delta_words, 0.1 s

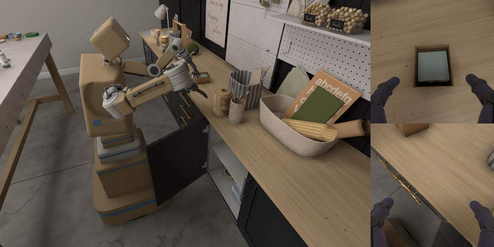R 43 642 1146, 28 78 56, 89 0 -46, 126, tips 0 -72 146, 0 71 146. L 66 615 1449, 57 82 10, 15 1 -99, 111, tips 0 64 146, 0 -63 147. Camera 1428, -2 60 80, 100 3 0

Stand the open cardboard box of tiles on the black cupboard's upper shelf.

R right 0t500500500i500500500 L right 13 down 21 away 2 tipaway 0 open 1i500500500
